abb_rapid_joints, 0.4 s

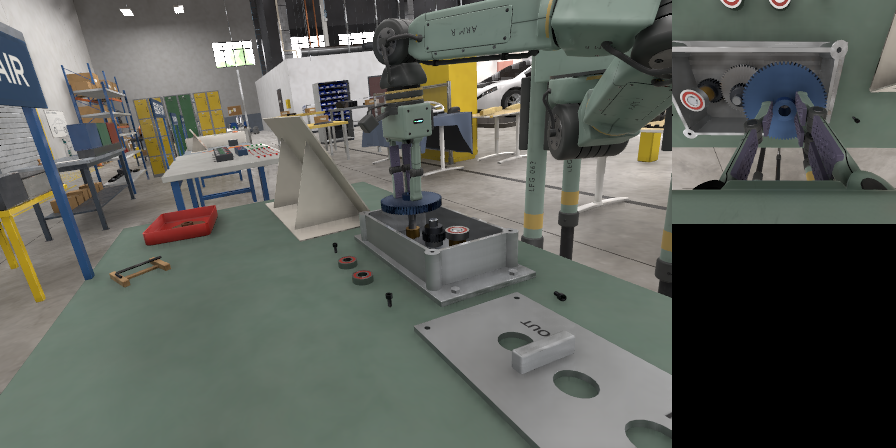R joints -37 111 70 122 61 95 -68, 541 -183 975, 0 0 -100, -37 -93 0, 28. Torso joints 615. Base. Camera 1070 247 1139, -60 -74 -30, -75 65 -12
MoveAbsJ [-37.5,111.3,69.5,122.3,61.1,94.5,-68.0], vmax, fine, tool0;
g_MoveTo 28.0;
Set_torso [614.6];
Set_base [0.0,0.0,0.0];

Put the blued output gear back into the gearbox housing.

MoveAbsJ [-37.5,111.2,69.6,122.5,61.3,94.3,-68.1], vmax, fine, tool0;
g_MoveTo 0.4;
